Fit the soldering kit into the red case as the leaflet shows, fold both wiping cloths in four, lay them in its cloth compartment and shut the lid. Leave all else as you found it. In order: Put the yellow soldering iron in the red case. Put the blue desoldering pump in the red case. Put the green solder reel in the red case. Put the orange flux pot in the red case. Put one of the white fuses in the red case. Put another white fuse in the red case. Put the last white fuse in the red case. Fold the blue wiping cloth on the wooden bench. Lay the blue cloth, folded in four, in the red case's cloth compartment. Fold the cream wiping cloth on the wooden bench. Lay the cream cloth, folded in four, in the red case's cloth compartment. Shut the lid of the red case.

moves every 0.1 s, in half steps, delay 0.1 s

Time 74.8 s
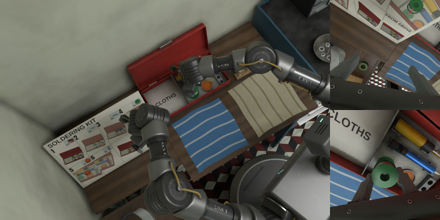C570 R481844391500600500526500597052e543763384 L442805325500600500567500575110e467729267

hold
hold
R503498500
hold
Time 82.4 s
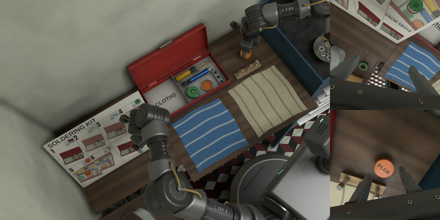C570 R545846437500600500543500590060e603759431 L442805325500600500567500575110e467729267

hold
hold
hold
hold
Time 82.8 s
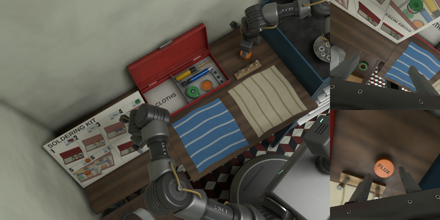C570 R545846437500600500543500590060e603759431 L442805325500600500567500575110e467729267

hold
hold
hold
hold
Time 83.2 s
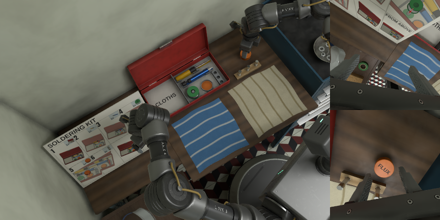C570 R545846437500600500543500590060e603759431 L442805325500600500567500575110e467729267

hold
hold
hold
hold
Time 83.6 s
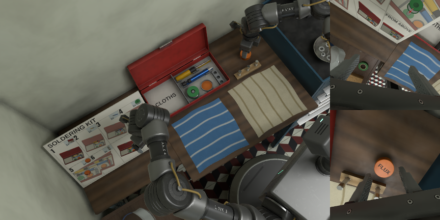C570 R545846437500600500543500590060e603759431 L442805325500600500567500575110e467729267

hold
hold
hold
hold
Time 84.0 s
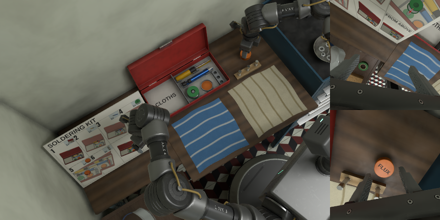C570 R545846437500600500543500590060e603759431 L442805325500600500567500575110e467729267

hold
hold
hold
hold
